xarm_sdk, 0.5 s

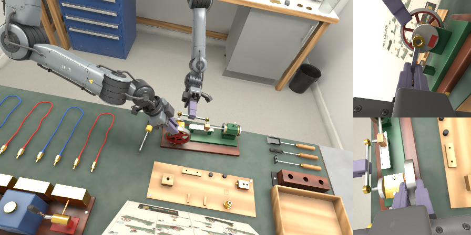R 342 133 120, 9 59 -80, 99 -16 0, 16. L 249 222 79, 99 -17 0, -2 -11 -99, 7. Base. Camera 777 13 768, -59 16 -79, 10 99 13
right.set_servo_cartesian([341.6, 133.2, 119.8, 180.0, -36.5, 80.9])
right.set_gripper_position(143)
left.set_servo_cartesian([248.7, 221.6, 78.9, -89.9, -6.6, -99.6])
left.set_gripper_position(62)
base.move(0.0, 0.0, 0.0)

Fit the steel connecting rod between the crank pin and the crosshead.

right.set_servo_cartesian([342.3, 135.0, 119.7, 180.0, -37.0, 80.7])
right.set_gripper_position(54)
left.set_servo_cartesian([257.6, 219.2, 79.2, -90.3, -6.1, -99.6])
left.set_gripper_position(0)
base.move(0.1, 0.0, 0.0)
